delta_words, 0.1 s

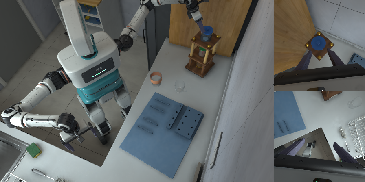R -391 1103 404, 0 100 0, -84 0 -55, 128. L 320 1010 1116, 40 91 7, 18 0 -98, 70. Base. Camera 2198, -8 84 54, 100 10 0

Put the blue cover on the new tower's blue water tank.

L left 41 up 3 near 7 tipaway 0 B500500500
